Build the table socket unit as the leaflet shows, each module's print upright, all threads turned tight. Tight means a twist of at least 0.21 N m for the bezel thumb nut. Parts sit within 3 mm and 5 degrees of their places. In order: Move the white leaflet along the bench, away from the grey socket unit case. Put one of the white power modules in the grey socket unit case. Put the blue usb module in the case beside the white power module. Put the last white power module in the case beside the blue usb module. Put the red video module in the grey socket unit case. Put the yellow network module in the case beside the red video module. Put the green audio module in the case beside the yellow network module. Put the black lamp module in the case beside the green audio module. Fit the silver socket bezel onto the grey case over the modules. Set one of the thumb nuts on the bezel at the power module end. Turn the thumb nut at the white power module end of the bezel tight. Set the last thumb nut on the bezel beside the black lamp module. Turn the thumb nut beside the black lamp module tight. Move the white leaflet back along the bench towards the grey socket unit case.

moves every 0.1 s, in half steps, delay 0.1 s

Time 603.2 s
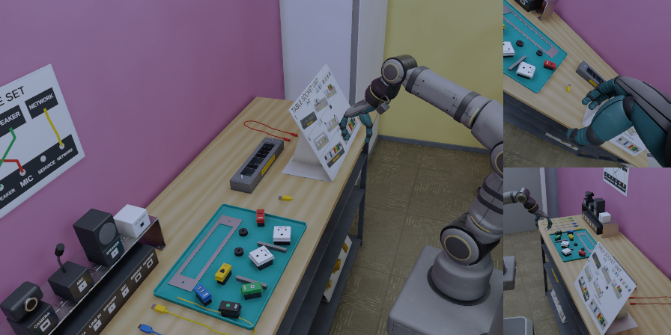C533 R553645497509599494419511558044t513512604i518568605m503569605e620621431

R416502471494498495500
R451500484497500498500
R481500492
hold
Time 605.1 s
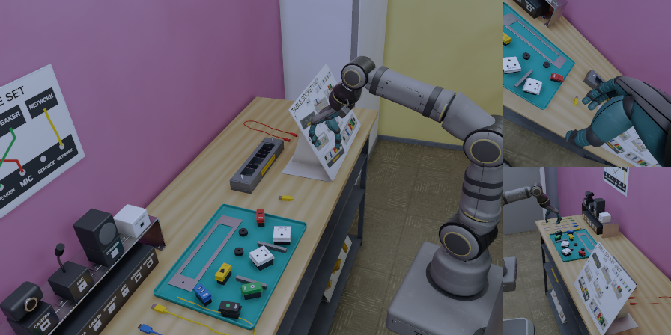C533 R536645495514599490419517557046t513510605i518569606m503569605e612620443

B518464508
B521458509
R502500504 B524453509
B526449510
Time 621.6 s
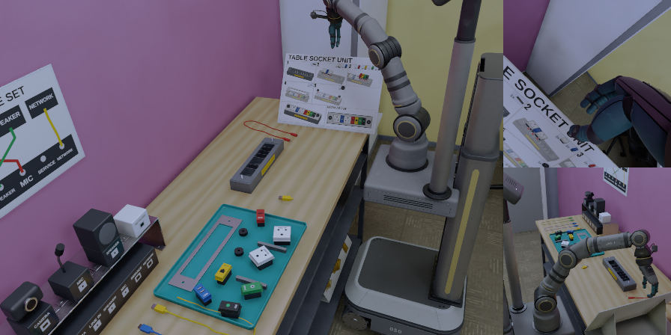C533 R570645684494599484537517591030t513518604i518561605m503561605e600628604

R469498413503448500500t500486500i500514500m500514500
R461500385504432499500
R455500366506420500500
R453500361506414500500
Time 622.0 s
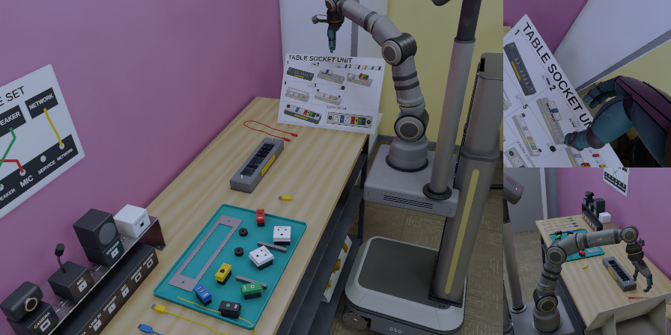C533 R565644670498599485509515598056t513505604i518574605m503574605e611622592

R453500358504412502500
R452500356504412502500
R452500356503414503500e574510491
R452500356503414503500
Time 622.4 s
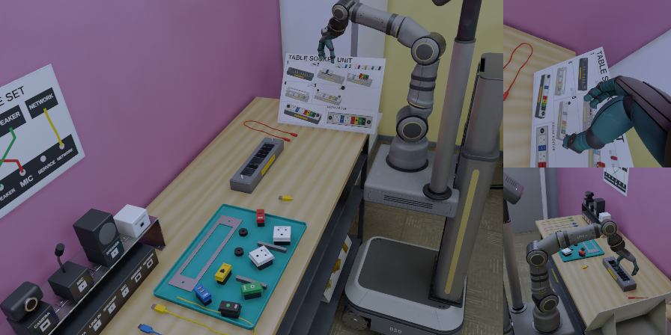C533 R557644643505599491454510588060t513503604i518576605m503576605e630621584

R453500358503414503500
R453500358501414504500
R452498359500414506500
R452500359500412506500
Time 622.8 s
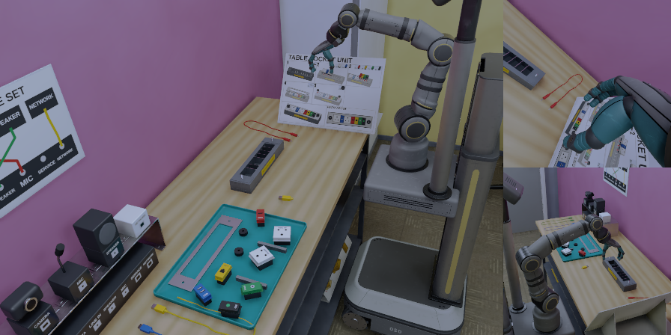C533 R549645616506600497414507551060t513503604i518576605m503576605e640623585

R452500359500412506500
R454506359498414504500
R455530369497420505500
R459560382495428504500
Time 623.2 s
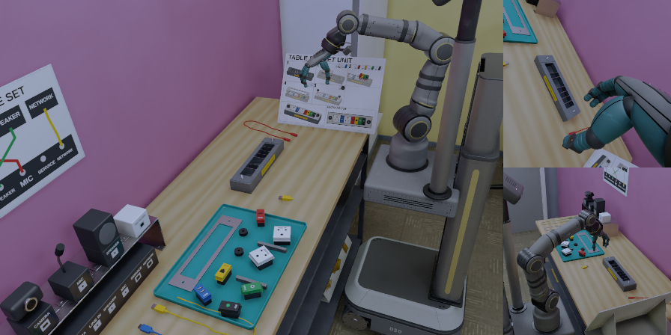C533 R540645590503600501400504497060t513503604i518576605m503576605e638622588

R467594407495442504500
R474618430497454503500
R483636453497470503500
R488644471497480500500
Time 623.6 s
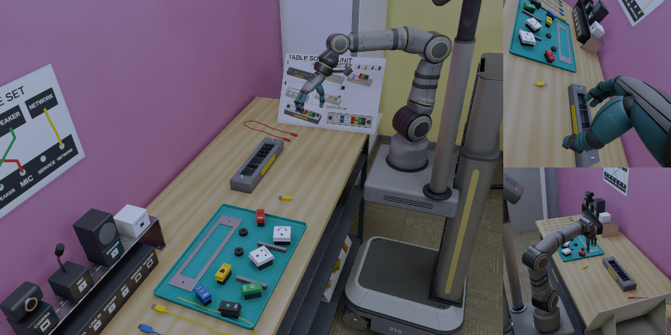C533 R534657572501600501408501460060t513503604i518576605m503576605e634621590

R493646485497490500500
R496642495
R500622500
R500594503
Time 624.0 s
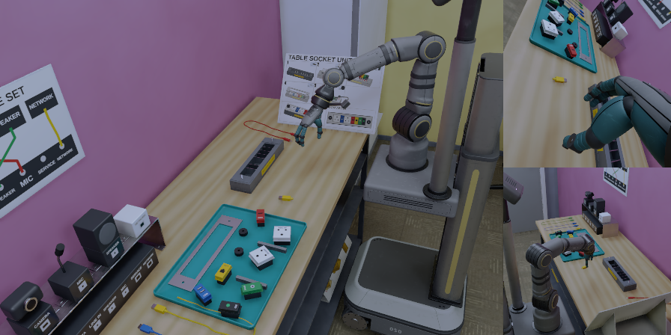C533 R532684566500600500414500449060t513503604i518576605m503576605e628621589

R500554503
hold
hold
hold
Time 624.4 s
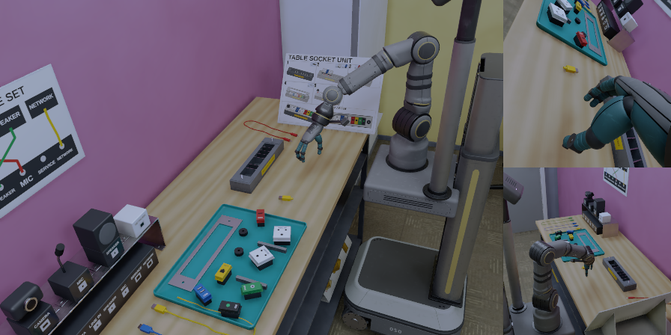C533 R532700566500600500414500449060t513503604i518576605m503576605e624620588

hold
B500505500
B500513500
B500523500
B499532500
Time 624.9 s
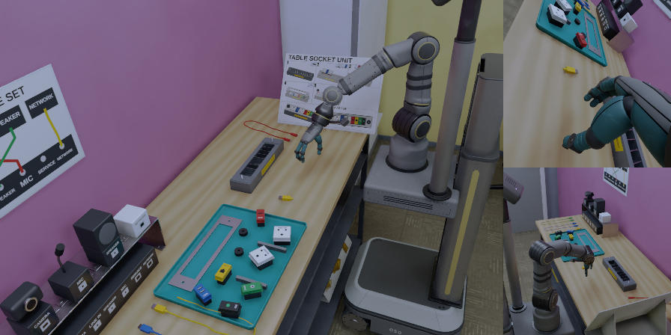C533 R532700565500600499414500449060t513503604i518576605m503576605e623620586

B499541500
B499548500
B499555500
B499560500
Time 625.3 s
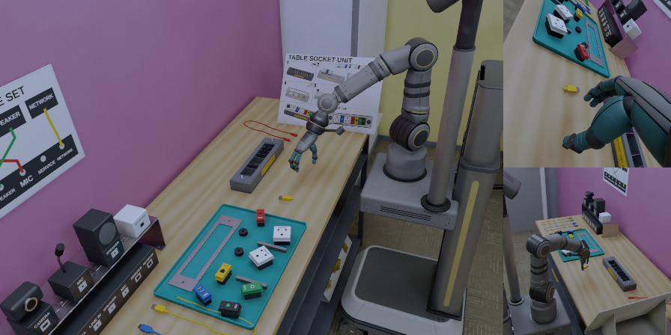C533 R525700549500600499414500449060t513503604i518576605m503576605e616620571

B499565500
B499568500
B499570500
B499570500
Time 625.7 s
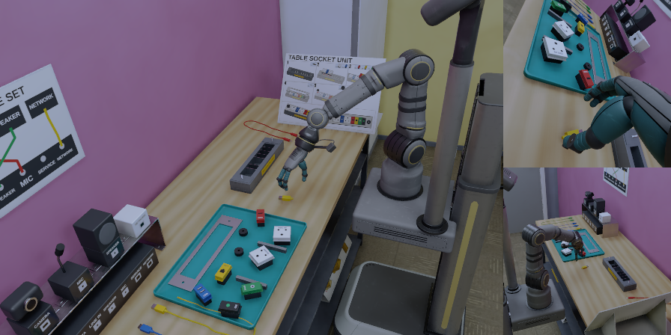C533 R513700524500600500414500449060t513503604i518576605m503576605e605620546

B499570500
B499568500
B499565500
B499560500
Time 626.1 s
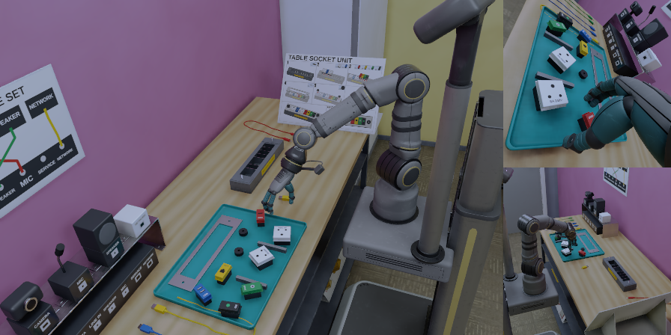C533 R503700500500600500414500449060t513503604i518576605m503576605e593620519

B499554500
B499547500
B499540500
B499531500
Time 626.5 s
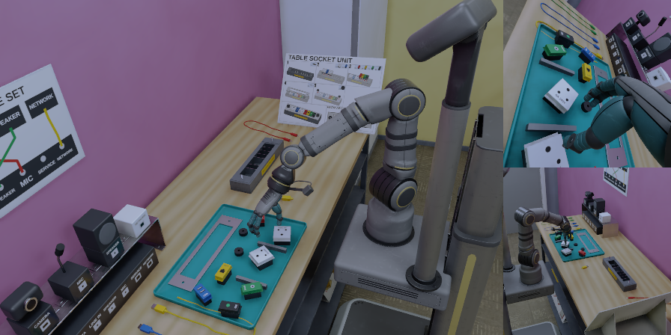C533 R491700475500600500414500449060t513503604i518576605m503576605e583620497

B500522500
B500513500
hold
hold
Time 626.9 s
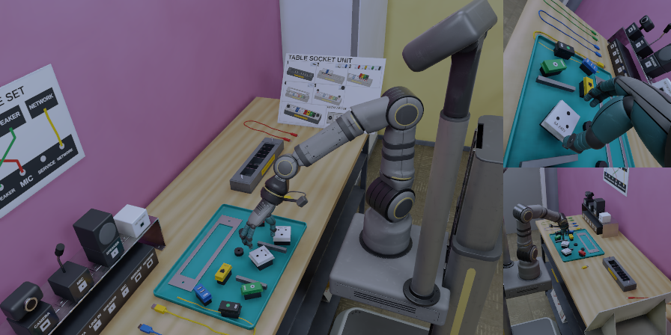C533 R487700466500600500414500449060t513503604i518576605m503576605e579620488

hold
hold
hold
hold
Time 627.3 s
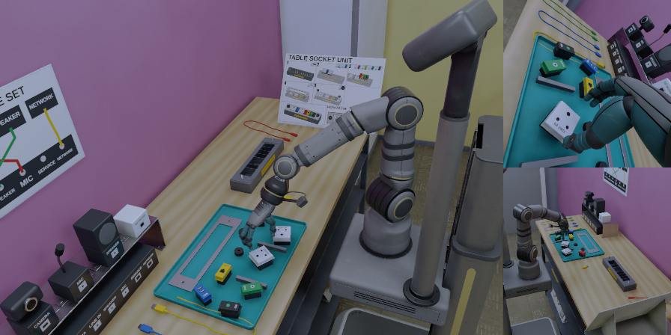C533 R487700466500600500414500449060t513503604i518576605m503576605e579620487

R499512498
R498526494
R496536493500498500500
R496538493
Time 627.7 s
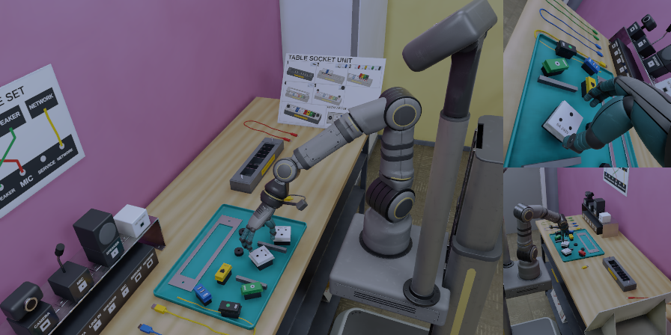C533 R487703465500600500414500449060t513503604i518576605m503576605e578620487

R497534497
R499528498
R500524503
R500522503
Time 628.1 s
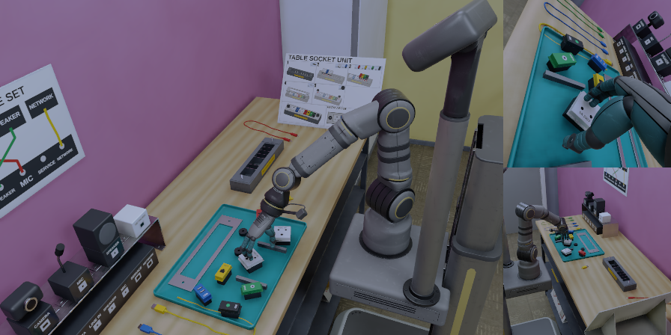C533 R486709464500600500414500448060t513503604i518576605m503576605e574620485

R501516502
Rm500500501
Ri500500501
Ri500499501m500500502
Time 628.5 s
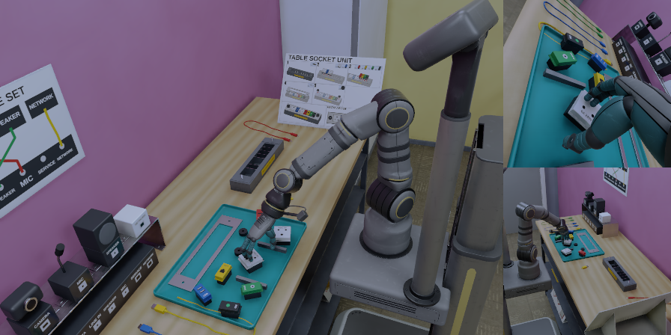C533 R486710464498600499414498448060t513503604i518576605m503576604e573620485

hold
R500510500
R500498500
R500482500m501500502
R500466500
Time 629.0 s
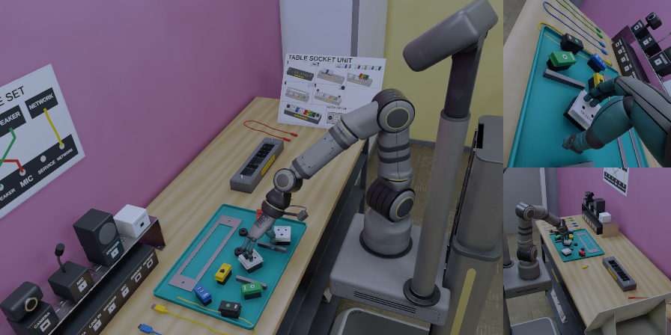C533 R486710464498600499414498448060t513503604i518575606m503576605e573620485

R500458503m500499500
R500470503m500500499
R500484503
hold
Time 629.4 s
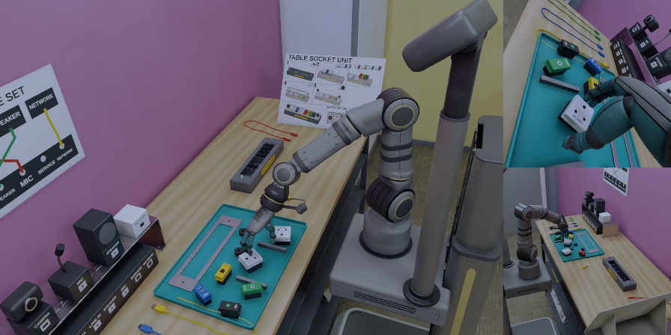C533 R487704464500600500414500448060t513503604i518575606m504575606e576620486

hold
hold
R483484496
R468474494500498500500
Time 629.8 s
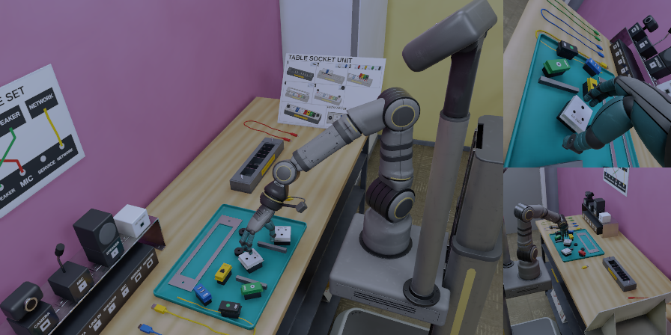C533 R487703464500600500414500448060t513503604i518575606m504576605e577620486

R458494491
R462524493501498502500
R476530497501498502500
hold
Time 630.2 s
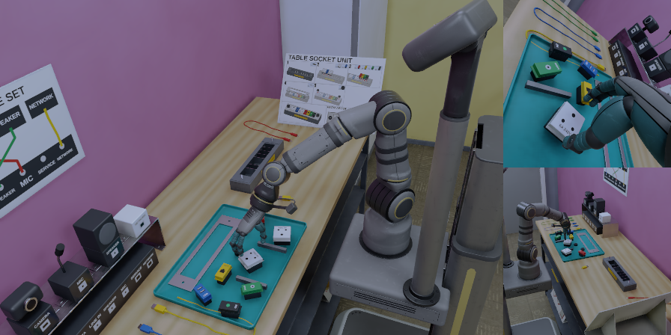C533 R480703462500600500415500447060t513503604i518575606m504576605e571620483

hold
R500500503
hold
hold
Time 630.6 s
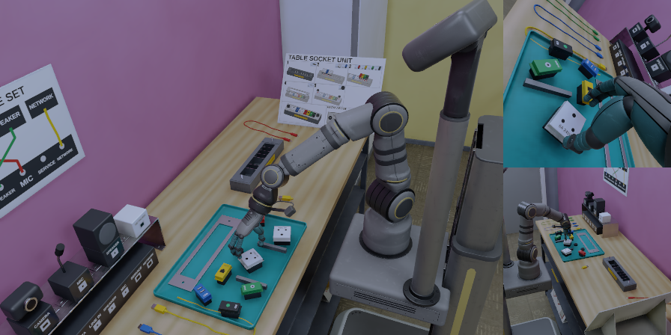C533 R479704462500600500415500447060t513503604i518575606m504576605e569621482

R500516500
R502532499499500498500
R500538500
R501534502
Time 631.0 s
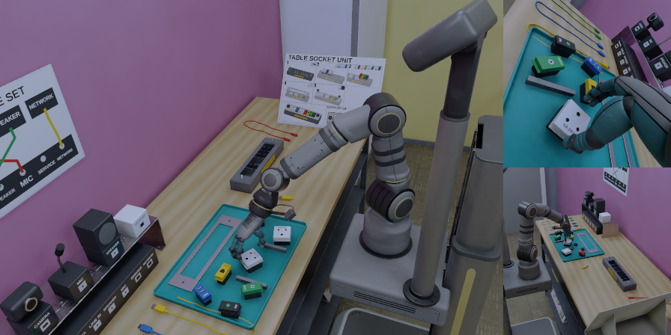C533 R479708462500600500415500447060t513503604i518575606m504576605e567621482

R500520503
hold
hold
hold
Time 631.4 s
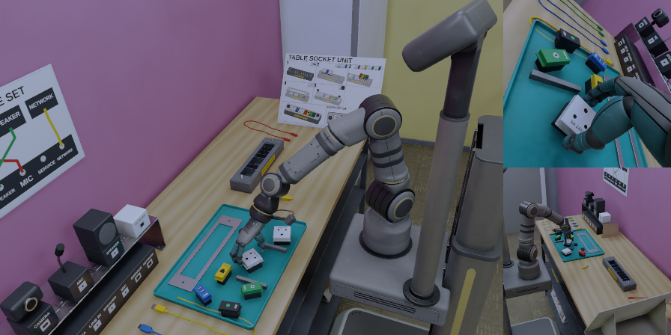C533 R479712462500600500415500447060t513503604i518575606m504576605e565621480

Rt500507501i500496500m500495500
Ri500490500m500489500
Rt500506500m500493500
Rt500503500i500496500m500495500
Ri500498499
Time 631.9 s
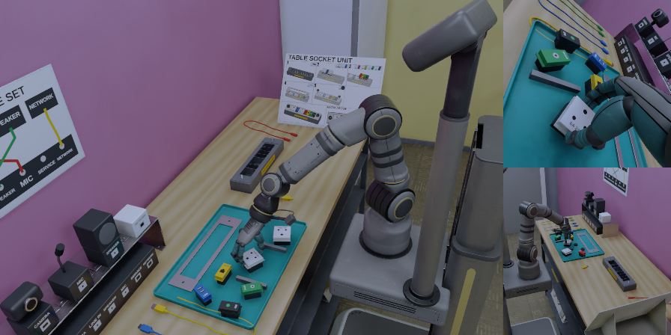C533 R479712462500600500415500447047t513508605i518568606m504568606e565621480

Rt501515499i499491499m500495499
Rt502526495i499484497m500492498
Rt502530493i499482496m500490497
R501486502t502530492i500480495m500488497
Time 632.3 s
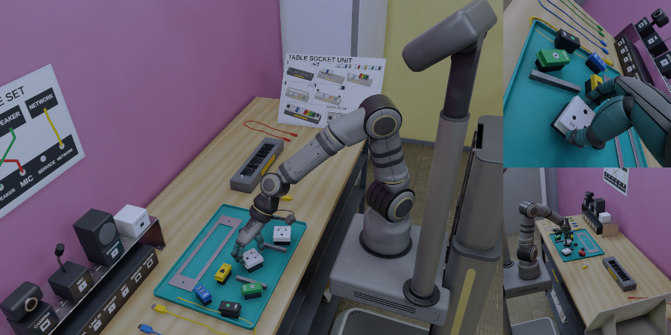C533 R479712462500600500415500447043t513511605i517567605m504567605e565621480

R501462502t501527493i500481496
R499434514500504500500t501524495i500483497m500490498
R497414540500512500500t501520497i500486498m500492499
R496422575500522500500t501517498i500489499m500493499
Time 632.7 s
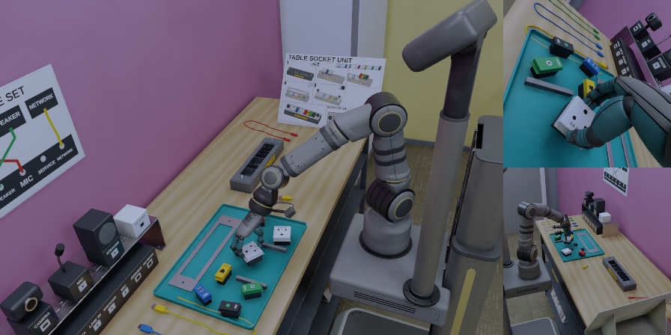C533 R479704463500600500415500448043t513510605i518566605m504566605e568621482

R497450609500530500500t500513498i500491499m500494499
R495480629500534500500t500511499i499493499m500495499
R496494639500538500500t500510499i499494499m500496499
R496498639500538500500t501512499i500493499m500495499
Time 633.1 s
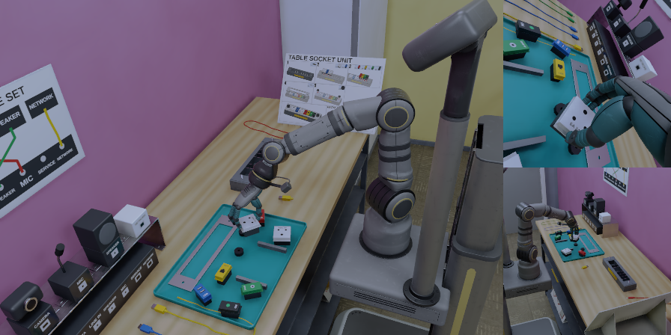C533 R478695483500600500406500465044t512509604i518566605m504566606e574620486

R496500639500538500500t501517498i500491499m500494499
R495500640502538499500t501519497i500489498
R494500640502538499500m500493498
R496500639502538499500
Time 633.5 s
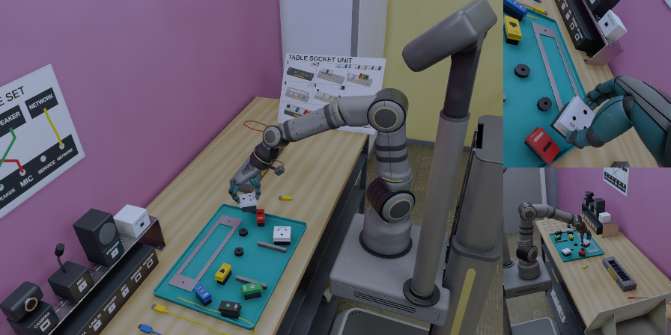C533 R478695509500600499401500490044t512510604i518566605m504566606e571620486

R496502639501538502500t501517498
R496500639501538502500
R496500639501540502500e426520506
R496500639502540499500e421528513
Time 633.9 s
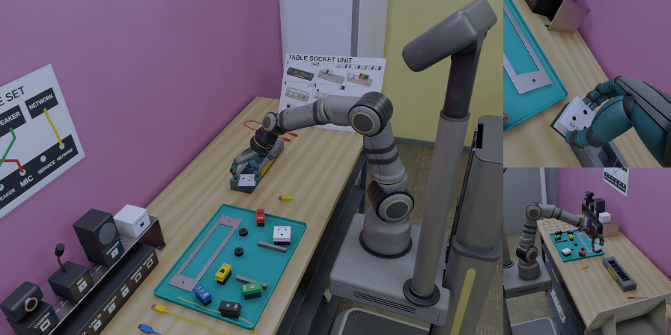C533 R477695535500600499401500515044t512509604i518566605m504566605e561622487

R493502636502538499500e422534523
R496506620500532500500e434536531
R496512593501526502500
R499512559501516502500
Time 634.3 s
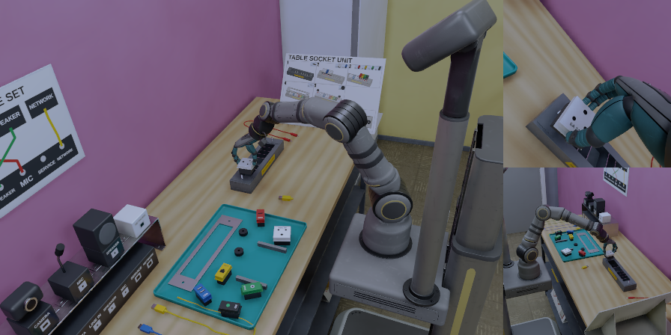C533 R476695557501600499406501535044t512509604i518566605m504566605e547628491

R500508527501508502500
hold
hold
hold
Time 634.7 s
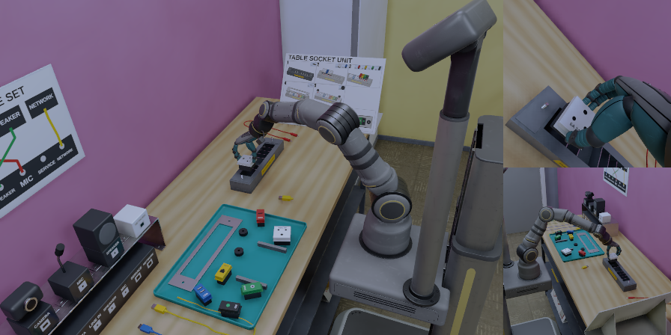C533 R476697565500600500409500542044t512509604i518566605m504566605e543631494

R498504501
R500508503
R500516503
R501522502
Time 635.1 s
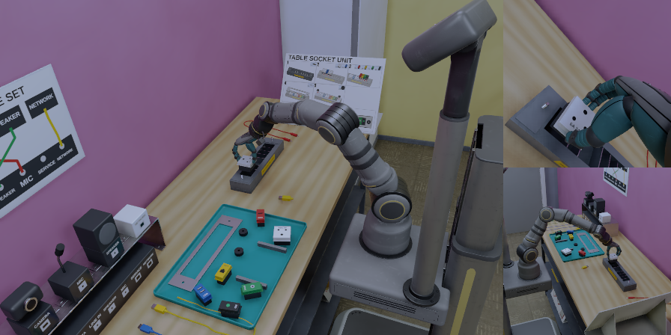C533 R476698565500600500409500542044t512509604i518566605m504566605e542631494

R500526500
R500524500
R500524500
R500526500
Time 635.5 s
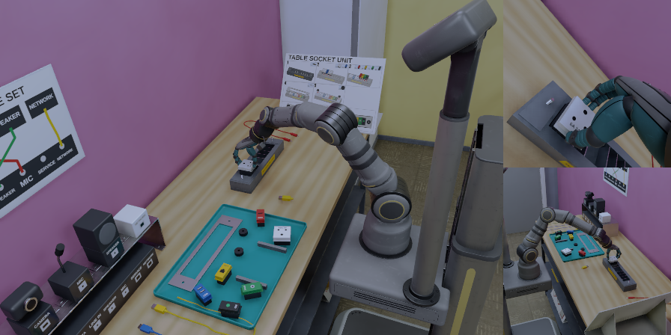C533 R476703565500600500409500542044t512509604i518565605m504566605e542632495

R500526500
R501522502
R500512500
hold
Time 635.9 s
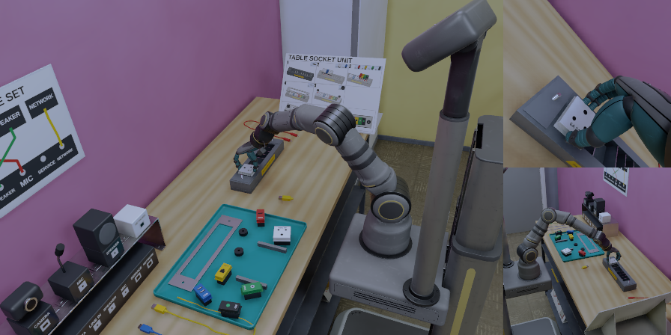C533 R476708565500600500409500542044t513509604i518566605m504566605e541633495

hold
Rt501514498i500492499m500495499
R500498500t500505500i500497500m500498500
Rt500499500i500501500m500501500
R500494500t500499500i500501500m500501500
R498472494t500498500i500502500m500502500
R496452480500502500500t500498500i500502500m500502500
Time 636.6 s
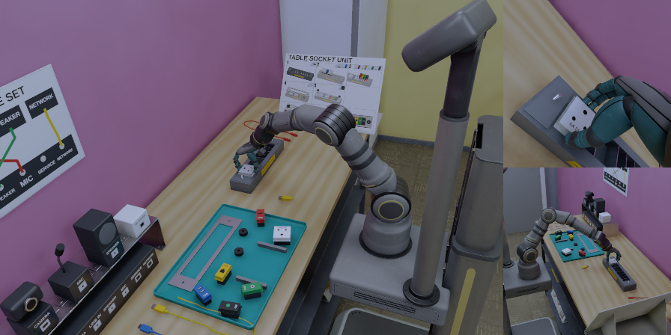C533 R475707565500600500409500542048t512507604i518567605m503568605e541633496

R487452437500506500500t500495500i500506500m500506500
R478466392500512500500i500507500m500507500e535470430
R471484363500514500500t500497500
R468494356500514500500i500503500
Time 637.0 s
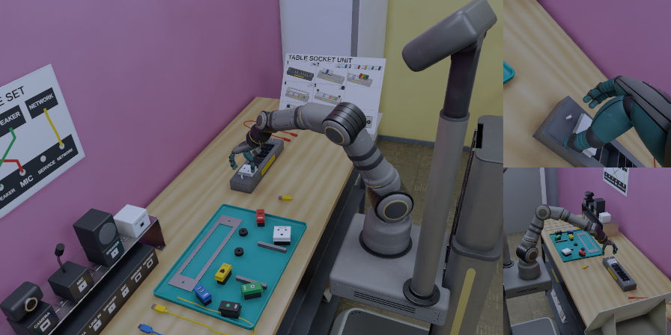C533 R473699551500600500411500547058t512503605i518574605m503574605e545628488

R468498356499514498500
R466500354499514498500e516504412
R468500353500516500500
R466500352500516500500
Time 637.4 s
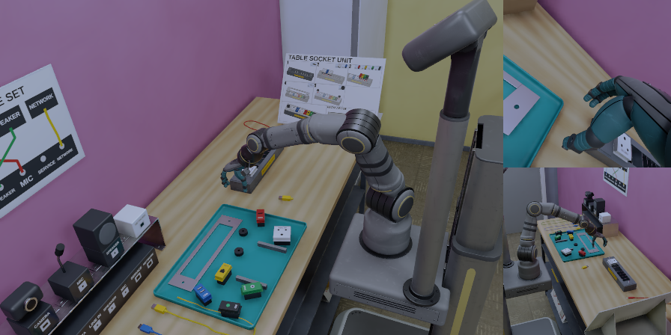C533 R468699528500600500416500554060t512502605i518575605m503575605e551626473

R466498352500514500500
R468498353500514500500
R469500355500514500500t500501500
R469500355498514501500
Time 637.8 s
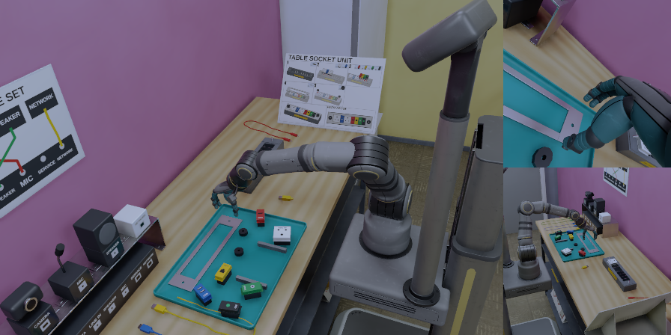C533 R461699496500600501422500563060t512502605i518575605m503575605e553632454

R468500356497514500500
R468500356497516500500e493564434
R469500357499516498500e485568444
R469502357500514500500
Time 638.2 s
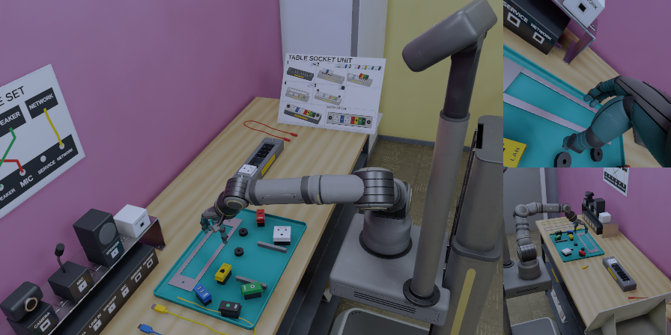C533 R455699469500600500429500570060t512503604i518575605m503575605e553643439

R469506357500514500500
R470512365498514501500
R475524392498512501500
R484532427
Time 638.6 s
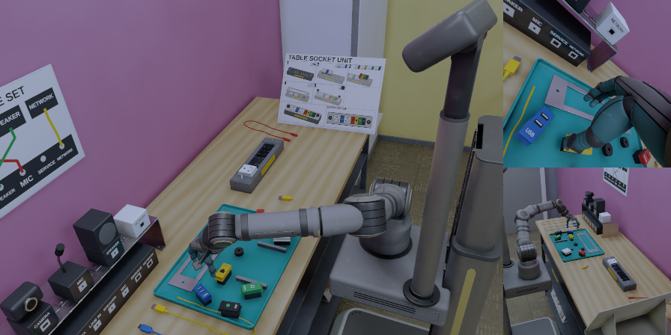C533 R449701442500600501436499577060t512503604i518575605m503575605e548655432

R491524463
R497510487499500498500
hold
hold
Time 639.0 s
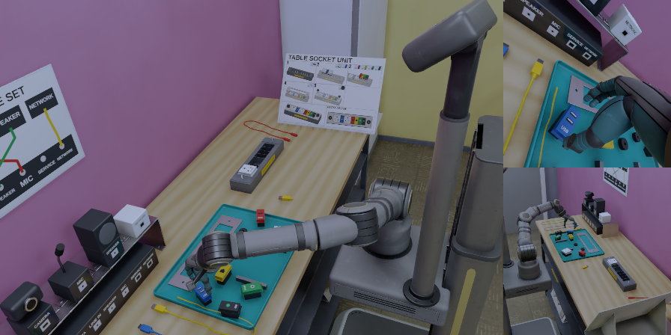C533 R448705435500600500437500578060t512503604i518575605m503575605e543661432

hold
R497516503498500501500
R496532501
R497540500
R497532500
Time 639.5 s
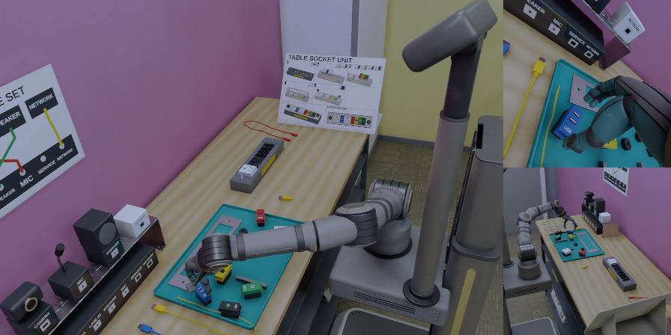C533 R447707435500600500437500578060t512503604i518575605m503575605e543662432

R498520501
R500508503
hold
hold
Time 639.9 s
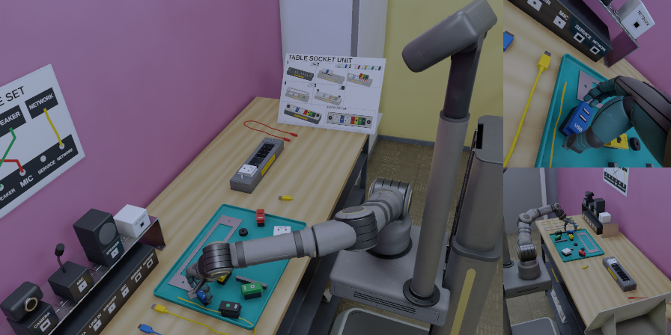C533 R447712435500600500437500578060t512503604i518575605m503575605e543664431

Rt500503500i500497500m500497500
Rt500508500i500492500m500492500
Rt500503500i500498500m500499500
Rt501513499i500492499m500496499
Rt500503500i500496500m500496500
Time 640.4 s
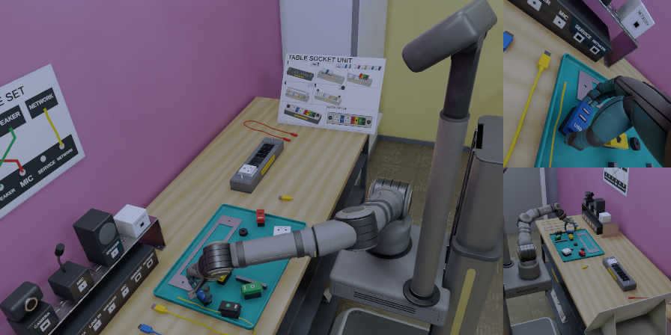C533 R447712435500600500437500578050t512508605i518570605m503570605e543663431

Rt500499500i500495500
Rt500504500i500497500m500499500
Rt501518497i500491499m500497499
Rt502530493i499485497m500494498
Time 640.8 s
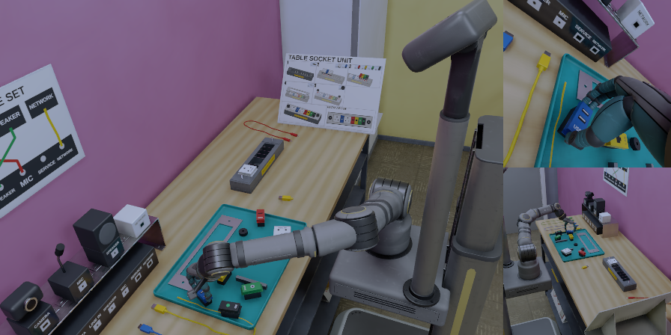C533 R447712435500600500437500578047t512508605i518568605m503568605e543663431

Rt503532492i499481496m500491498
R500494503t503530492i499480496m500489498
R500470503t503527493i500481496m500490498
R501442507t502524495i500483498m500491499
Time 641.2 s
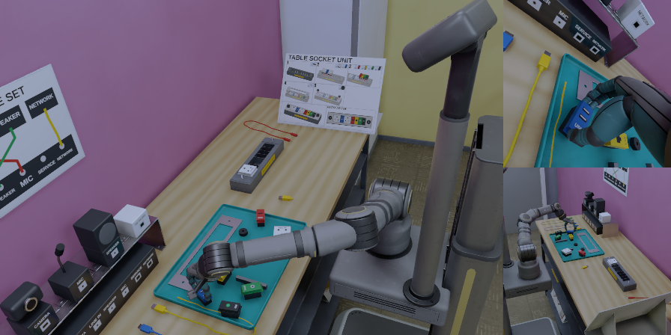C533 R447712435500600500437500578043t512513604i518568605m503569605e543663431

R509420537500498500500t502521496i500485498m500493499e514464509
R518416572500494500500t501517497i499488499m500494499
R526438610500490500500t501515498i499489499m500495499
R532468631500488500500t501513498i499491499m500496499
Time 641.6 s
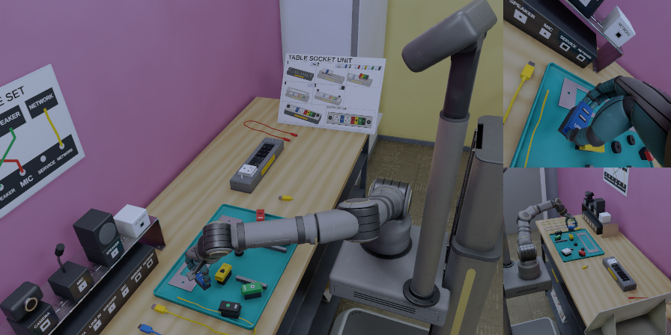C533 R449699440500600500436500577044t513512604i518568605m503569605e545657433

R535492644500488500500t501513498i500491499
R536498649500486500500t501515498i500490499m500495499e529442533
R535500647502486499500t501519497i500487498m500494499
R535500647502486499500t502521496i500486498m500493499
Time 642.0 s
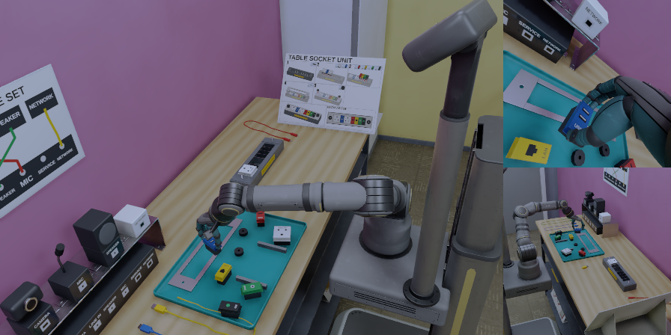C533 R455695466500600499430500571044t513512604i518568605m503569605e553644438

R535500647500488500500
R536500649500488500500
R535500647500486500500
R534500646502486499500
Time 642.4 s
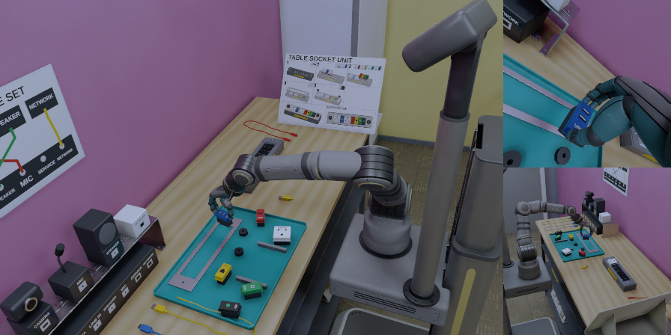C533 R461695494500600499424500565044t513512604i518568605m503568605e554634450

R535498647501486502500t501519497i499487498
R535498647500486500500
R535498647500486500500
R534498646500486500500e483496581
